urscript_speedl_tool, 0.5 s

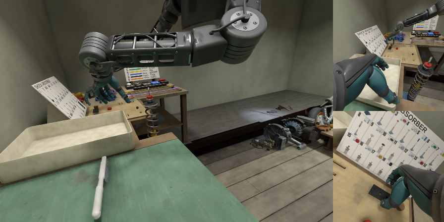R -510 284 1032, 0 100 0, -93 0 -38, 55, tips 15 12 125, 24 81 125, 6 82 126, -10 40 66. L -193 150 578, 30 87 39, 79 0 -61, 91, tips 15 6 124, 21 -99 125, 4 -100 125, -13 -99 121. Base. Camera 1182, -2 35 94, 100 7 0

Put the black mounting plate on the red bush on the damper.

speedl(in_tool([-0.015, 0.009, 0.006, 0.00, 0.00, 0.00]), a=5) # right
rq_move(110) # right
set_thumb([0.000, 0.000, 0.000]) # right
set_index([0.000, 0.000, 0.000]) # right
set_middle([0.000, 0.000, 0.000]) # right
set_ring([0.000, 0.000, 0.000]) # right
speedl(in_tool([0.000, 0.000, 0.000, 0.00, 0.00, 0.00]), a=5) # left
rq_move(14) # left
set_thumb([0.000, 0.000, 0.000]) # left
set_index([0.000, 0.000, 0.000]) # left
set_middle([0.000, 0.000, 0.000]) # left
set_ring([0.000, 0.000, 0.000]) # left
set_base([0.000, 0.000, 0.000])
